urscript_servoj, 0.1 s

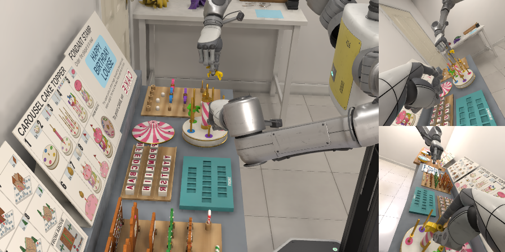R joints 106 75 -120 117 -23 25 121, 506 -123 1127, -12 20 -97, 37 92 14, 4, tips 16 35 134, 17 63 136, 7 47 72, -11 45 63. L joints 89 101 -111 115 -12 42 82, 490 300 1137, 9 -33 -94, -25 91 -34, 0, tips 27 -85 102, 31 -119 131, 5 -44 70, -10 -41 63. Torso joints 788. Base. Camera 559 1314 1768, 1 -86 -51, -100 -3 3
servoj([1.8423, 1.3160, -2.1013, 2.0343, -0.3999, 0.4345, 2.1031]) # right
rq_move(246) # right
set_thumb([0.016, 0.035, 0.134]) # right
set_index([0.017, 0.063, 0.136]) # right
set_middle([0.007, 0.047, 0.072]) # right
set_ring([-0.011, 0.045, 0.063]) # right
servoj([1.5455, 1.7642, -1.9385, 1.9991, -0.2096, 0.7319, 1.4327]) # left
rq_move(255) # left
set_thumb([0.027, -0.085, 0.102]) # left
set_index([0.031, -0.119, 0.131]) # left
set_middle([0.005, -0.044, 0.070]) # left
set_ring([-0.010, -0.041, 0.063]) # left
set_torso([0.788])
set_base([0.000, 0.000, 0.0000])

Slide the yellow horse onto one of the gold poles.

servoj([1.8074, 1.2964, -2.1047, 2.0284, -0.4022, 0.4122, 2.0914]) # right
rq_move(255) # right
set_thumb([0.017, 0.041, 0.132]) # right
set_index([0.018, 0.057, 0.134]) # right
set_middle([0.007, 0.047, 0.073]) # right
servoj([1.5459, 1.7654, -1.9385, 2.0001, -0.2103, 0.7318, 1.4328]) # left
set_middle([0.005, -0.043, 0.070]) # left
set_base([0.000, 0.000, -0.0001])
